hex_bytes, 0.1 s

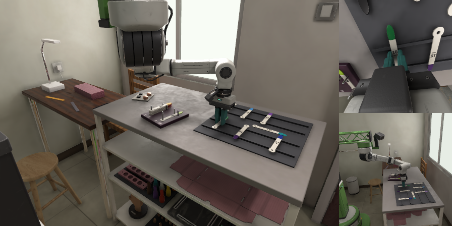R 215 446 834, 0 100 0, 78 0 -63, 15. Base. Camera 1321, -1 44 90, 100 1 0

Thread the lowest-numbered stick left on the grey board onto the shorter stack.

800800800800800800E3A800800800
